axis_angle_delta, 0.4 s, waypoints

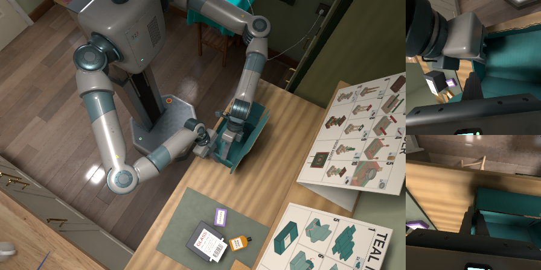R 593 -199 923, 48 -1 -88, 2 100 0, 9. L 621 -195 994, 10 -53 -84, 1 84 -54, 0. Base. Camera 707 -497 2053, -20 30 -93, 85 52 -1

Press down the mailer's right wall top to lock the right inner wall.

right position: -0.2 0.1 -0.5; rotation: -0.20 0.98 -0.04 0.3; gripper: 0.7
left position: 0.0 0.2 -3.1; rotation: 0.99 -0.03 0.10 2.4
base: 0.0 0.0 0.0
